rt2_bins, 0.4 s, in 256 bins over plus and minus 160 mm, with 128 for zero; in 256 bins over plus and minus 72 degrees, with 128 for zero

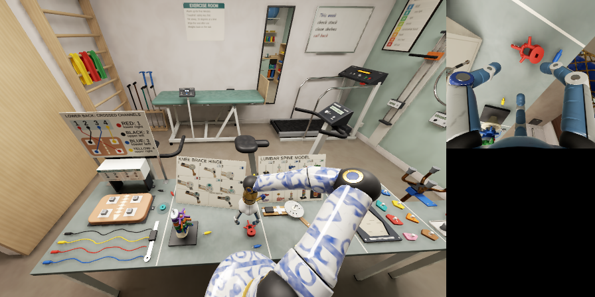R 391 -32 107, -5 2 -100, -99 16 5, 75, tips 0 -46 147, 39 23 146, -40 23 147. Base. Camera 26 138 852, 78 -11 -61, -15 -99 0

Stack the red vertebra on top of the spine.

0 129 110 110 129 134 145 119 128 128 128 128 128 128 128 128 128 128 128 128
